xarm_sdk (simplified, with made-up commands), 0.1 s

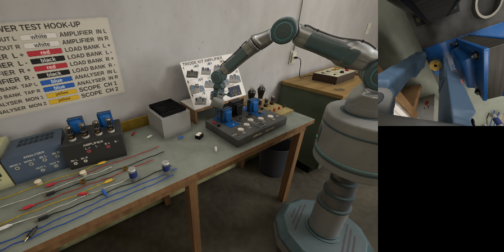R 684 172 53, -4 5 -100, -64 76 6, 33. Base. Camera 82 1067 589, 61 -63 -49, -74 -67 -7
arm.set_servo_cartesian([683.8, 171.6, 53.1, 176.4, 0.3, -139.8])
arm.set_gripper_position(313)
base.move(0.0, 0.0, 0.0)

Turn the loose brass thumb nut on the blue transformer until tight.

arm.set_servo_cartesian([683.7, 172.2, 64.1, 176.3, 0.5, -140.2])
base.move(0.0, -0.2, 0.0)
